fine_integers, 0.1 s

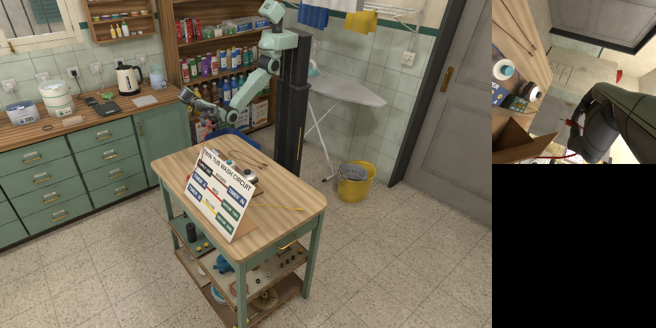R 620 338 297, 32 87 -38, -93 37 6, 0, tips 18 42 129, 25 65 132, 8 54 75, -14 52 67. Base. Camera 1125 1675 1077, -38 -72 -58, -88 47 -1
62024,33809,29749,-11164,17249,8227,0,1795,4188,12875,2478,6476,13174,847,5392,7544,-1354,5198,6738,0,0,0

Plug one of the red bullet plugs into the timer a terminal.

62516,33018,34141,-11057,17264,8194,54,1995,5088,12575,2678,5376,12474,847,5467,7562,-1354,5199,6653,4,0,1
